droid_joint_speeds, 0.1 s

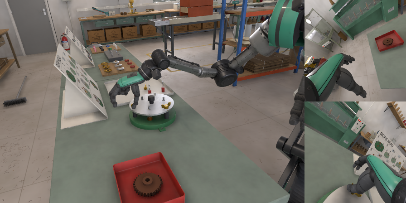R joints 15 39 19 98 16 -67 24, 537 -557 92, 22 -15 -97, 79 -55 26, 56, tips 15 8 124, 24 79 125, 6 79 126, -10 40 66, -22 39 60. L joints 105 29 -78 115 65 -97 82, 460 1 264, 0 0 -100, -100 0 0, 96, tips 15 12 123, 21 -106 124, 4 -106 125, -13 -107 122, -28 -104 102. Torso joints 235. Camera 891 87 468, -54 -71 -46, -77 63 -6

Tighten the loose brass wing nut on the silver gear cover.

[0.04, 0.06, 0.04, -0.14, 0.09, 0.07, -0.10, 0.57, 0.002, 0.014, 0.001, 0.000, 0.000, 0.000, 0.000, 0.000, 0.000, 0.000, 0.000, 0.000, 0.000, 0.000, 0.000, 0.00, -0.01, 0.00, -0.01, 0.00, 0.00, 0.00, 0.00, 0.000, 0.000, 0.000, 0.000, 0.000, 0.000, 0.000, 0.000, 0.000, 0.000, 0.000, 0.000, 0.000, 0.000, 0.000, 0.000]
